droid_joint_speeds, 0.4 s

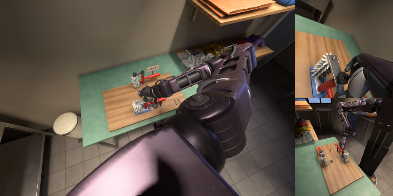R joints 41 80 -88 135 11 -45 67, 331 -220 153, 0 -1 -100, 94 33 0, 20, tips 14 17 90, 14 62 92, 6 37 61, -9 34 52, -19 33 48. Torso joints 808. Base. Head -39 62. Camera 100 -44 710, 37 -30 -88, -64 -77 0

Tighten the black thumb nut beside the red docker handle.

[0.97, 0.04, -0.77, -0.38, 2.05, 0.75, -2.76, 0.75, 0.000, 0.000, 0.000, 0.000, 0.000, 0.000, 0.000, 0.000, 0.000, 0.000, 0.000, 0.006, 0.002, -0.001, 0.003, 0.002, 0.000, 0.000, 0.000, 0.00, 0.00]
